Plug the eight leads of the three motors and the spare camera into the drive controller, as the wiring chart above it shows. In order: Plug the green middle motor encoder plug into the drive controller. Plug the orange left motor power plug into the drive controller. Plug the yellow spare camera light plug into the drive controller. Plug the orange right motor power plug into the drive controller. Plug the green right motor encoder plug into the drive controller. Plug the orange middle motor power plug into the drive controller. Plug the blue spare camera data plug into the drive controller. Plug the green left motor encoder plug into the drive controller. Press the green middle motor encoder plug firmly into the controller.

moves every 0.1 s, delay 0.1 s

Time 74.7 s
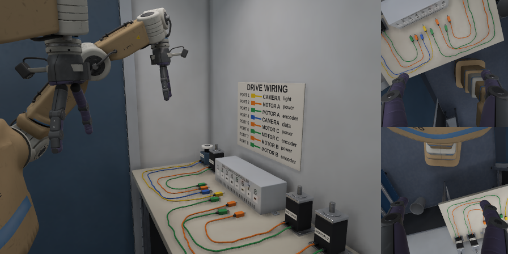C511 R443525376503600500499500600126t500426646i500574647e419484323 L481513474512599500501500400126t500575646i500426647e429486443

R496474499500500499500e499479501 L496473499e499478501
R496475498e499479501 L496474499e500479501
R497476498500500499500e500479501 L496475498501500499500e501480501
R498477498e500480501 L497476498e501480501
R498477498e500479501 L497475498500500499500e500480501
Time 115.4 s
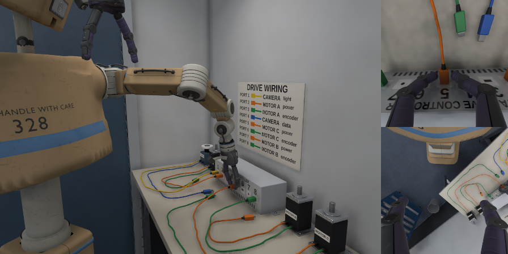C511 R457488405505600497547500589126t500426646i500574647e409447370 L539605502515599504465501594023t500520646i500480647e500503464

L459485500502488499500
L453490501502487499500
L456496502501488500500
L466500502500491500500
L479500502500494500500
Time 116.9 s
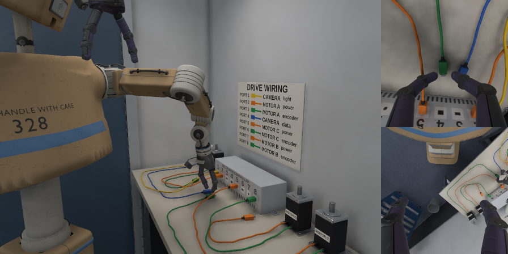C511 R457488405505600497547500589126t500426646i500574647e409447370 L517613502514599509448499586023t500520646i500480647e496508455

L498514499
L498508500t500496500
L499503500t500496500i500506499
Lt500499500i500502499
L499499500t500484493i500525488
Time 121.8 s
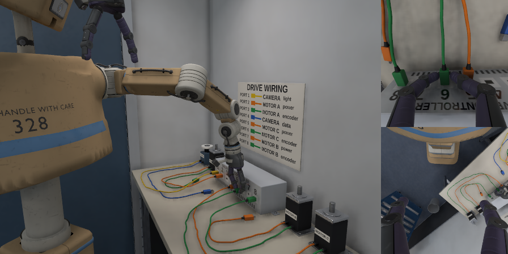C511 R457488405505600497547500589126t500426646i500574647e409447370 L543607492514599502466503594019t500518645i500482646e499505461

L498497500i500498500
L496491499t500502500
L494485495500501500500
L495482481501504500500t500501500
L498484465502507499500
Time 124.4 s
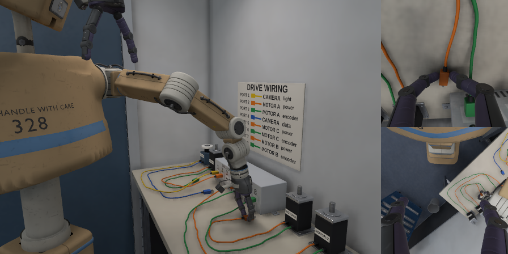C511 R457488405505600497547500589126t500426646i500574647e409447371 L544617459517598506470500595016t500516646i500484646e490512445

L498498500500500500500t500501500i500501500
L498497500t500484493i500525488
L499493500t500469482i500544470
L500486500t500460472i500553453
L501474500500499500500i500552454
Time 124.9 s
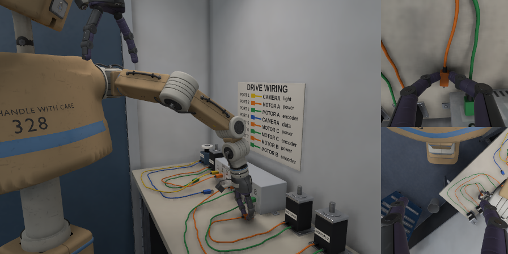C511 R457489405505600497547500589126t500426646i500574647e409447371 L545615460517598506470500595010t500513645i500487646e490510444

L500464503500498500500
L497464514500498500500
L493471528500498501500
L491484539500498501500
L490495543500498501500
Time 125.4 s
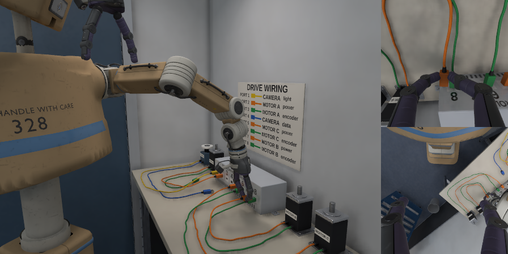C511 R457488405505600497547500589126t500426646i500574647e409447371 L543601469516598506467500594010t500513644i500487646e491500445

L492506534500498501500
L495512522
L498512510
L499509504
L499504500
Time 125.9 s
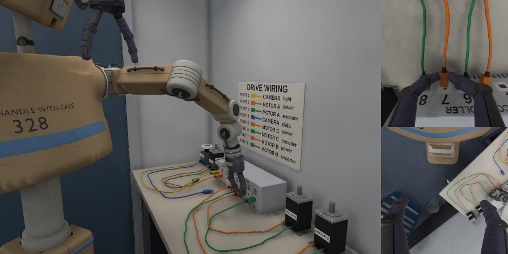C511 R457488405505600497547500589126t500426646i500574647e409447370 L542606480515599506465500594009t500513644i500487646e494504450

hold
hold
hold
L500498501497496499500
L501499501495493499500
L501499501496495500500
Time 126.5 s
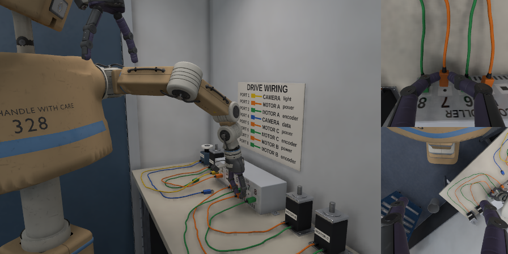C511 R457488405505600497547500589126t500426646i500574647e409447370 L542607480516599504462502592009t500513644i500487646e495504452

L501498501498498500500
L501497501
L502498501
L503498501
L504498502
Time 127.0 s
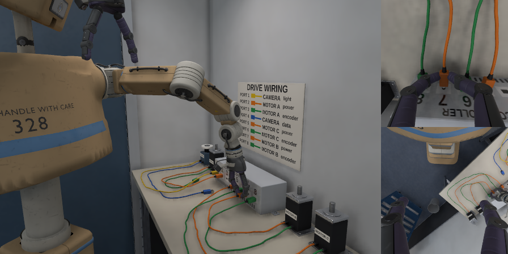C511 R457488405505600497547500589126t500426646i500574647e409447370 L544607481516599502459505591009t500512644i500487646e496504455

L506498503
L507498503
L509498504
L510498504
L509498504
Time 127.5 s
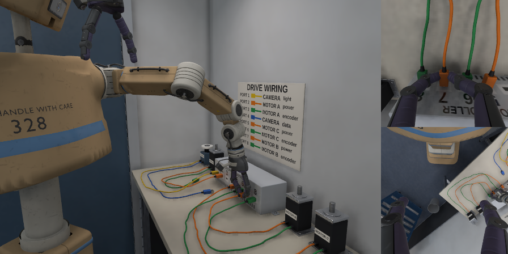C511 R456488404505600498547500589126t500426646i500574647e410447371 L545607481514599502459504591009t500512644i500487646e498505457

hold
hold
hold
L501498501
L497498500t500471482i500544469
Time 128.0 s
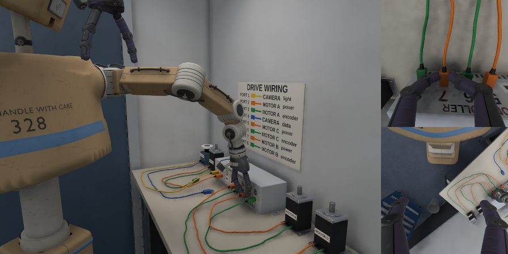C511 R456489404505600498547500589126t500426646i500574647e410447370 L546607482515599502459504591009t500512644i500487646e498505457

L497498499t500489496i500518493
Lt500501500i500499500
Lt500503500i500497500
Lt500503500i500497500
hold
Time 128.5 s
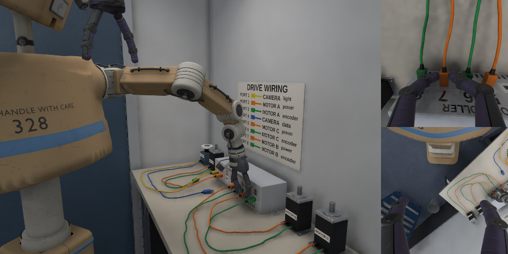C511 R457488405505600497547500589126t500426646i500574647e409447371 L546607482516599502459505591017t500516645i500483646e497504456

Lt500501500
Li500498500
Lt500502501
Lt500503501i500498500
L498497499
L496491498i500499500
L492484500
L481482510501500500500t500501500
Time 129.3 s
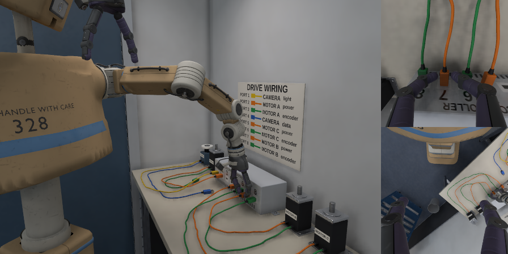C511 R457488405505600497547500589126t500426646i500574647e409447370 L545604481516599502459505591023t500520646i500480646e496502455

L470483522
L463490533502501500500
L459496541502501500500
L458500544502500500500
L459500543502500500500
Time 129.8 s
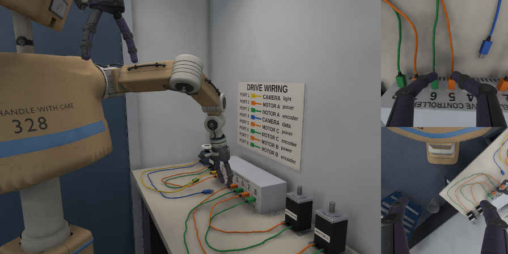C511 R457488405505600497547500589126t500426646i500574647e409447371 L527600498517598505460503592024t500520646i500480646e496499455

L463499538502500500500
L470498531502500501500
L478499521502500501500
L485499513
L492498506
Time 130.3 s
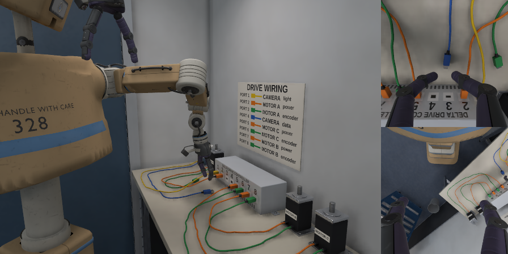C511 R457488405505600497547500589126t500426646i500574647e409447370 L514601513516598507460500592024t500521646i500480646e500502463

L497498502
hold
hold
L499504500500503500500
L500511500500505500500
L500521500500509500500
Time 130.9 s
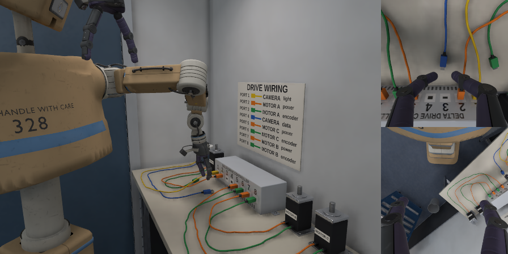C511 R457488405505600497547500589126t500426646i500574647e409447370 L514602513516598507462500593024t500521646i500480646e500504464

L500527500500511500500
L500528500500509500500
L499523500499505499500t500496500i500505500
L498516500
L498509499500501500500
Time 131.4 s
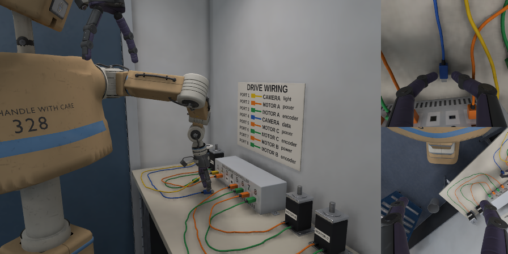C511 R457488405505600497547500589126t500426646i500574647e409447370 L514615514517599504475500597020t500519646i500482647e500514467

L499503499t500496501i500505500
Li500505500
Lt500500499i500501500
L499498499t500485492i500524488
L502493499t500470482i500543470
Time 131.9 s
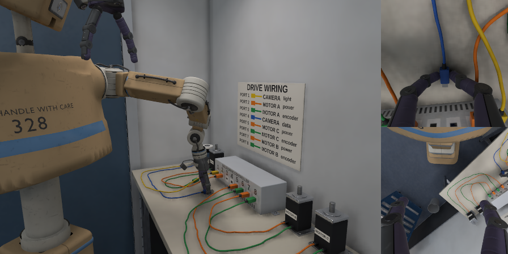C511 R457488405505600497547500589126t500426646i500574647e409447370 L514617513517599504475500597014t500516646i500486647e500515467

L506486499500499500500t500461473i500551454
L515477497500496500500t500466478i500546462
L524472495500494500500t500471483i500542470
L531478492500493500500t500477488i500536478
L531489492500494501500t500483493i500528485
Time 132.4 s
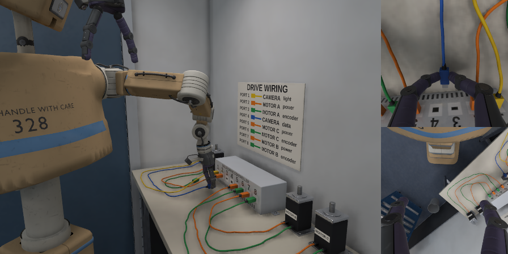C511 R457488405505600497547500589126t500426646i500574647e409447370 L522608512516599505470500595010t500514644i500487646e501507466

L524495494
L515497497
L506498498
L501498499500500499500
hold
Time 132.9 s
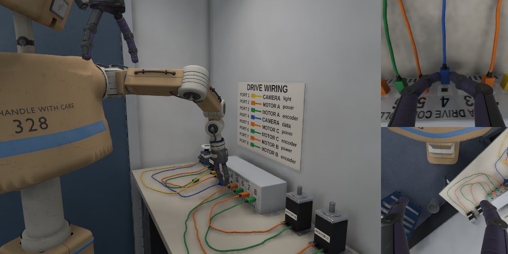C511 R457488405505600497547500589126t500426646i500574647e409447370 L532607510515599506466500594011t500515645i500488646e501506466

hold
hold
L500498499499499500500t500481491
L502498500499499501500
L504498500
L504498501
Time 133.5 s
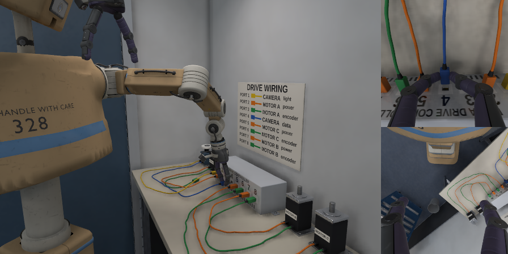C511 R457488405505600497547500589126t500426646i500574647e409447370 L533607510514599505465501594011t500515645i500488646e501506468

L503498502
L504498502
L506498502
L508498503t500479490i500530483
L509498504t500475487i500535478
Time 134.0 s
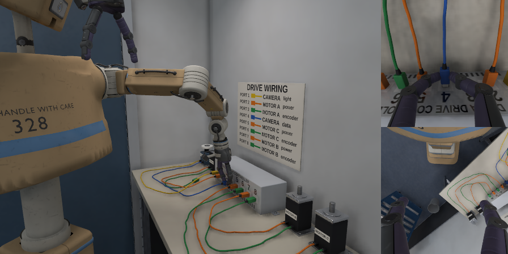C511 R456488405505600497547500589126t500426646i500574647e409447370 L535607511514599505465501594011t500515645i500488646e502506470

L510498504t500471483i500540472
L510498504t500468480i500544467
Lt500465477i500548461
Lt500462473i500551454
Li500551455
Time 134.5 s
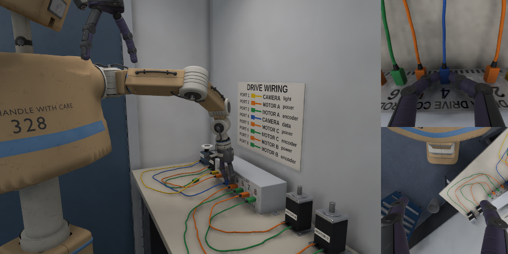C511 R456488405505600498547500589126t500426646i500574647e410447370 L537607512513599504465501594010t500514644i500488645e502507472

L505498501
L501498500t500463474
L497497499t500470482i500543469
L497498499t500489496i500517493
Lt500501500i500499500
Lt500503500i500497500
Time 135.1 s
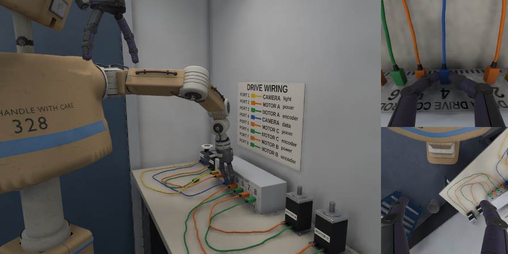C511 R457489405505600497546500589126t500426646i500574647e410447370 L537607512514599505465501594011t500514645i500487646e502506470

L498498499t500503500i500497500
hold
L498498499
Lt500499500
hold
L498498500
Li500499500
L497494500
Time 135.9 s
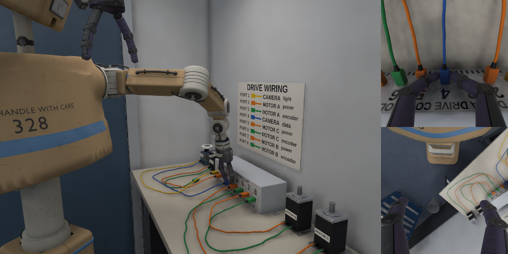C511 R457488405505600497547500589126t500426646i500574647e409447370 L536607511514599505465501594017t500517645i500484646e502506470

L494489500500499500500
L489483502500496500500
L483480507500491500500i500498500
L475485518500487500500t500502500
L470494527500484500500t500503501i500498501
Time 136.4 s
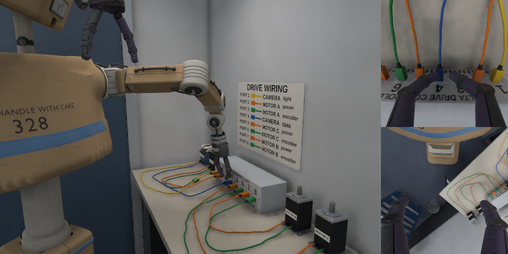C511 R457488405505600497547500589126t500426646i500574647e409447370 L530600515514599506455501589019t500517645i500482646e501501469

L468499533501482500500t500503501i500498501
L467499535501481500500t500502501
L467499534501481500500i500499500
L467499534501481500500t500501500
L469499532501482500500
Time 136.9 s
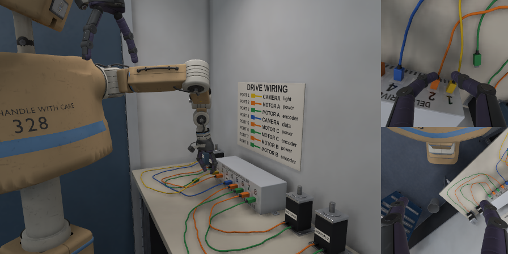C511 R457488405505600497547500589126t500426646i500574647e409447370 L514601532512599512429500570024t500520646i500480647e503501479

L471499530501484500500
L476499524501487500500
L480498519501489500500
L486498513500492500500
L491498508500496500500
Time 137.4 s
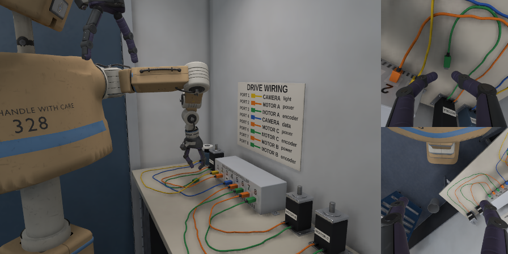C511 R457488405505600497547500589126t500426646i500574647e409447370 L503601544509599515415500553024t500521646i500480647e504502489

L495499503500498500500
hold
hold
hold
L499503500500502499500
L500510500500505499500
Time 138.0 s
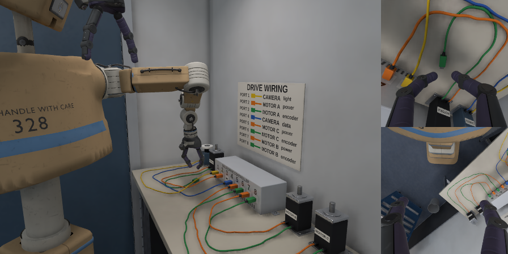C511 R457488405505600497547500589126t500426646i500574647e409447370 L502601545509599515414500551024t500521646i500480647e503503490

L500520500500509500500
L500527499501512500500
L500527500501510499500
L499523499500505499500t500495500i500505500
L498515499500502500500
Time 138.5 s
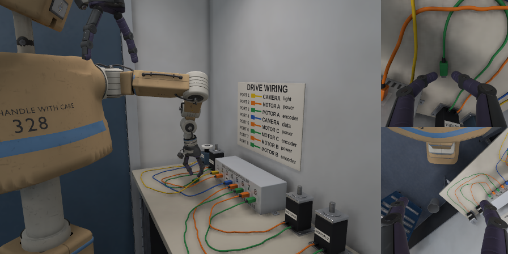C511 R457488405505600497547500589126t500426646i500574647e409447370 L503613545511598514423500563024t500520646i500480647e503513493

L498509500i500505500
Lt500495500i500505500
Lt500500501i500502500
Lt500485493i500523489
L499498500t500470482i500543471
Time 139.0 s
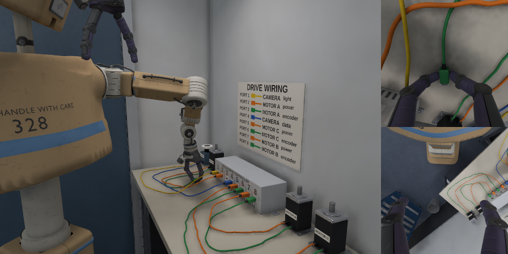C511 R457488405505600497547500589126t500426646i500574647e409447370 L503617545511598514423500564013t500515646i500486647e503515493

L499492500t500461471i500552453
L500484500500501500500t500466477i500548462
L500471499500505500500t500471483i500543470
L503461498500509500500t500477488i500537477
L513465487500514500500t500481491i500533482
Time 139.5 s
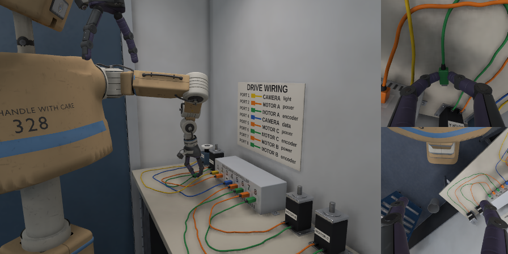C511 R457488405505600497547500589126t500426646i500574647e409447370 L504607545512598513428500569010t500512644i500486646e503508492

L524475475499517500500t500477488i500538477
L532486465499519500500t500472484i500542472
L535494462500519500500t500477487i500536478
L535498460500519500500t500482491i500529484
L532500463499517500500
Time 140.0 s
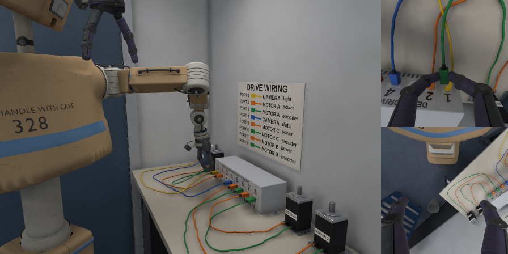C511 R457488405505600497547500589126t500426646i500574647e409447370 L520601529515599508453500588010t500513645i500486646e503502478

L526505471499513500500
L519512481500509500500
L510513491
L503510497t500479490i500532482
L499505500t500482491i500529484
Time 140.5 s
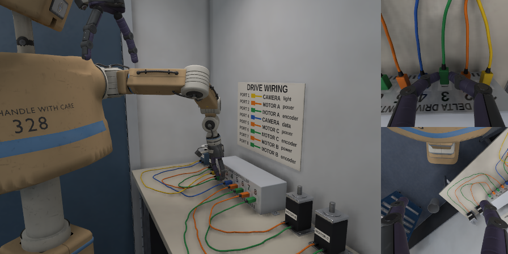C511 R457488405505600497547500589126t500426646i500574647e409447370 L529606520515599506465500594011t500513645i500486646e503506474

hold
hold
hold
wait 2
L501498500498501500500
L502498501497501500500
